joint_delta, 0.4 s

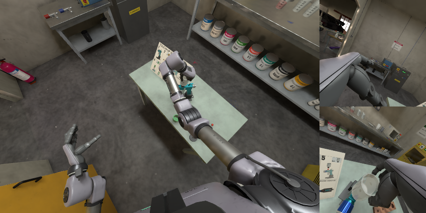R joints 42 -5 58 -42 -106 94, 591 -336 328, 0 -2 -100, -19 -98 2, 30, tips 3 17 123, 23 79 126, 5 45 63, -12 43 56, -28 40 51. L joints -40 23 139 -36 -25 121, 382 285 451, 78 -52 -36, -61 -77 -22, 96, tips 15 12 123, 26 -105 124, 5 -106 125, -16 -106 122, -40 -102 103. Torso joints 711. Base. Head -18 69. Camera 213 -17 958, 34 -11 -93, -31 -95 0

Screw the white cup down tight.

R532501445513478569484t525525495i497470492m500500500r500500500l500500499 L503502500503498499500 B500500500 E500500
